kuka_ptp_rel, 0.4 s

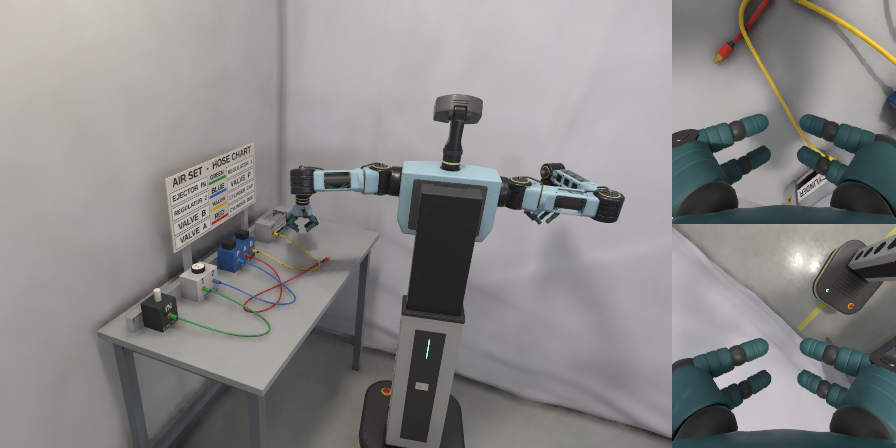R joints 90 104 -86 129 -88 93 85, 318 -409 240, 0 0 -100, -50 87 0, 26, tips 19 -21 109, 19 22 109, -19 21 109, -19 -21 109. L joints 86 117 -107 108 -96 69 105, 251 564 112, 1 1 -100, -38 92 1, 26, tips 19 21 109, 19 -21 109, -19 -21 109, -19 21 109. Torso joints 805. Base. Camera -1480 145 971, 90 14 -42, 17 -98 4

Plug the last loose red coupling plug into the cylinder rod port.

R: PTP_REL {A1 0.00, A2 -0.05, A3 0.00, A4 -0.01, A5 -0.01, A6 0.00, A7 0.03}
R: GRIP(26.4)
L: PTP_REL {A1 -4.91, A2 7.64, A3 -4.72, A4 13.01, A5 -7.19, A6 -6.71, A7 -25.84}
L: GRIP(26.4)
